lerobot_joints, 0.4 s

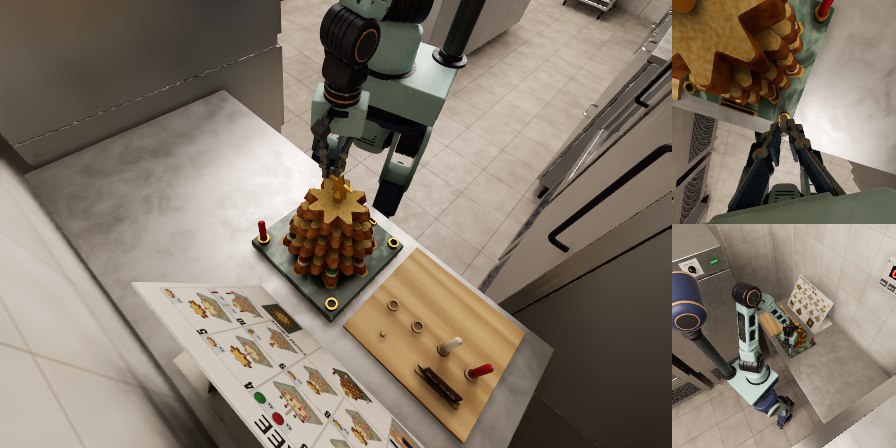R joints -28 18 -31 143 23 24 -37, 319 0 103, 0 0 -100, 25 -97 -1, 13. Torso joints 432. Base. Camera 781 153 608, -55 -14 -82, -40 91 11
{"j1.pos": -28.2, "j2.pos": 17.5, "j3.pos": -30.6, "j4.pos": 142.9, "j5.pos": 23.2, "j6.pos": 23.7, "j7.pos": -37.3, "grip.pos": 9, "t1.pos": 432.0, "forward.pos": 0.0, "left.pos": 0.0, "turn_left.pos": 0.0}

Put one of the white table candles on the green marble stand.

{"j1.pos": -26.2, "j2.pos": 18.9, "j3.pos": -28.6, "j4.pos": 143.0, "j5.pos": 25.5, "j6.pos": 22.2, "j7.pos": -39.6, "grip.pos": 7, "t1.pos": 432.0, "forward.pos": -0.1, "left.pos": 0.1, "turn_left.pos": 0.0}
